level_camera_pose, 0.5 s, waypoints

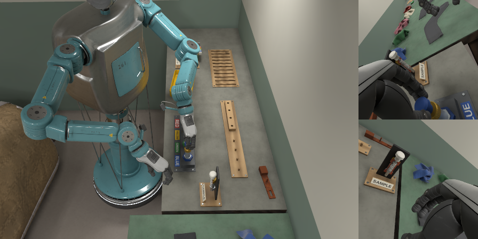R -82 972 677, 0 100 0, 87 0 -49, 40, tips 15 19 124, 24 74 125, 6 74 125. L 25 1016 873, -2 100 -2, -39 2 92, 19, tips 12 -27 123, 23 -58 125, 10 -62 125. Base. Camera 1139, -1 71 71, 100 1 0
R480743419500600500587500451040t500500500i500500500m500500500 L506754468498600498461502592019t500500500i500500500m500500500 B500500500

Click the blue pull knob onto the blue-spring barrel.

Ri500501500m500501500 L506752469498600498461501592003t508458480i496522491m495521490
